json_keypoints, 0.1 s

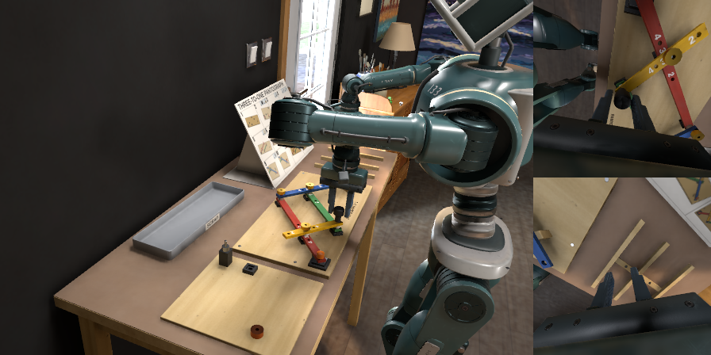R 389 -400 98, 0 0 -100, 76 -65 0, 30. L 294 43 75, 0 1 -100, 100 -5 0, 33. Base. Camera 102 1058 642, 33 -84 -43, -92 -39 4
{"right": {"points": [388.8, -399.5, 218.4, 369.9, -383.6, 98.3, 408.2, -416.0, 98.5]}, "left": {"points": [294.0, 42.2, 195.3, 320.2, 41.6, 75.3, 267.2, 44.2, 75.4]}, "base": [0.0, 0.0, 0.000]}

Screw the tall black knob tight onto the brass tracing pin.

{"right": {"points": [388.9, -399.4, 218.6, 370.0, -383.6, 98.5, 408.3, -416.0, 98.7]}, "left": {"points": [294.3, 42.5, 195.3, 317.2, 55.2, 75.3, 270.2, 30.6, 75.4]}, "base": [-0.1, 0.0, 0.000]}
